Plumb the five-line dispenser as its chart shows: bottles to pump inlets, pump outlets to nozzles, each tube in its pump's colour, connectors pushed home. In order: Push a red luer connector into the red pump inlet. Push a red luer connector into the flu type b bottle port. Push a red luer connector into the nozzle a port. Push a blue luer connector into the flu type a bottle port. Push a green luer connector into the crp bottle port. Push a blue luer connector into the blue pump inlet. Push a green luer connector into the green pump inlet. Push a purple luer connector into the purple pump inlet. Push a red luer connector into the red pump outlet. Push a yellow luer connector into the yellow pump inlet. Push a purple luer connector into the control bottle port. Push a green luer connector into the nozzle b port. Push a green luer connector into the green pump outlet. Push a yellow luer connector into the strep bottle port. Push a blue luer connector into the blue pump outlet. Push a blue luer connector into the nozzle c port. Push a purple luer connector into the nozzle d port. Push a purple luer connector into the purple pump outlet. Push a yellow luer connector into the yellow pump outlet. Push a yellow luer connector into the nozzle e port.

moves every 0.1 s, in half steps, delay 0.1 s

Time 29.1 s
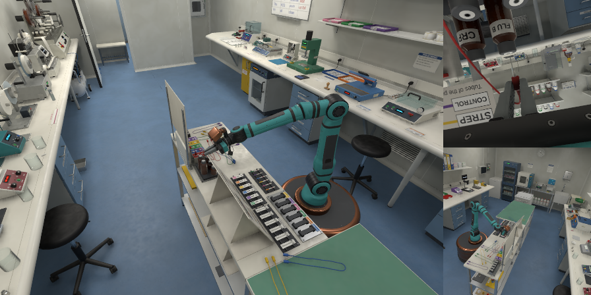C535 R472699522413527460542500409011

hold
R501496498
hold
hold
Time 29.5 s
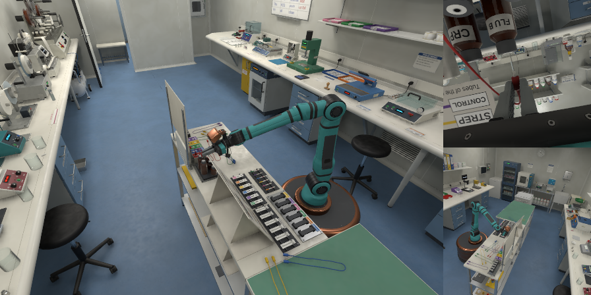C535 R470699522411522460541500409011

R506504501
R509512504
R513522506
R513526506
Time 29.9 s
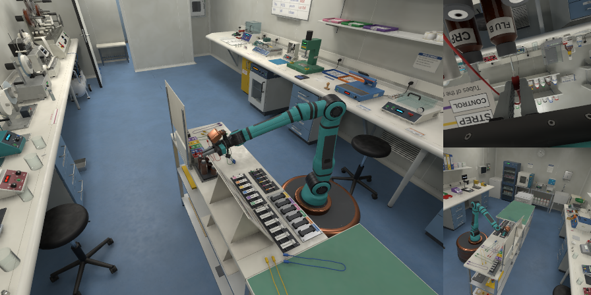C535 R471700522411522460541500409011

R509524504
R505518502
R504512502
hold
